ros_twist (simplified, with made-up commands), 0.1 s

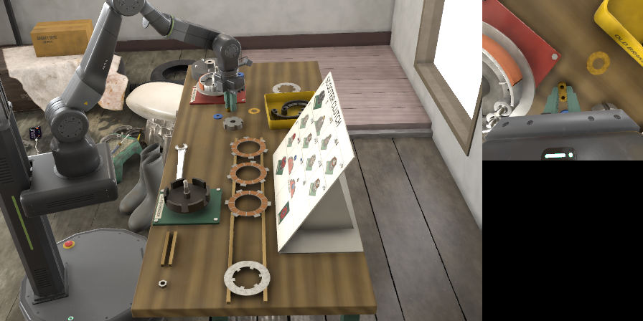R 614 43 14, 0 0 -100, 46 -89 0, 15. Base. Camera 230 -1572 929, 20 80 -57, 96 -28 -4

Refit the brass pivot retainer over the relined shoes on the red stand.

twist: {linear: {x: -0.004, y: 0.002, z: 0.052}, angular: {x: -0.01, y: 0.02, z: -0.09}}
gripper: {position: 0.000}
cmd_vel: {linear: {x: 0.000, y: 0.000}, angular: {z: 0.00}}
